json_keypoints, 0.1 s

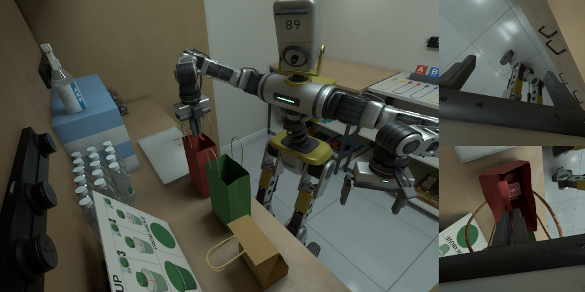R 458 -123 1164, 0 0 -100, -98 18 0, 6. L 291 395 1072, 0 0 -100, 50 -87 0, 110. Base. Camera 818 458 1574, -50 -65 -57, -74 66 -9
{"right": {"points": [458.0, -123.7, 1283.5, 470.4, -125.5, 1163.5, 445.1, -120.9, 1163.6]}, "left": {"points": [290.8, 395.6, 1192.1, 323.6, 339.1, 1072.3, 258.7, 451.7, 1071.9]}, "base": [0.0, 0.0, 0.000]}

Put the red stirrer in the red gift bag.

{"right": {"points": [457.0, -123.5, 1276.9, 466.6, -124.9, 1156.9, 446.9, -121.3, 1157.0]}, "left": {"points": [290.8, 395.6, 1192.0, 323.6, 339.2, 1072.2, 258.7, 451.8, 1071.9]}}
